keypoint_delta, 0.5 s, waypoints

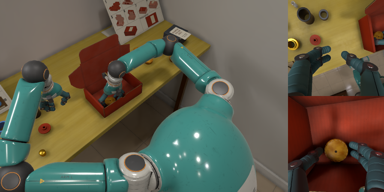R -119 857 660, -18 98 7, 74 9 66, 61, tips 0 -39 146, 12 37 146, -12 42 146. L -303 712 522, -2 97 22, 92 -7 39, 23, tips 0 21 145, 12 -19 146, -12 -19 146. Base. Camera 883, 4 78 63, 100 -5 0

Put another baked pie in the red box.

R514412512498500501498501500t500498500i500503500m500498500 L500500500504499502496500499t500500500i500500500m500500500 B500500500
